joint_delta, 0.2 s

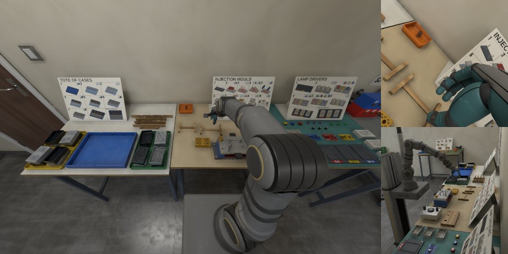R joints -22 6 -20 112 2 26 1, 515 30 181, 0 0 -100, 100 1 0, 27, tips 13 20 105, 20 59 105, 5 59 105. Torso joints 554. Base. Head 0 48. Camera 19 157 675, 67 0 -74, 0 -100 0

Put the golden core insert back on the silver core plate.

R499499500501497500503501t500500500m500499500 B487519500 E501501
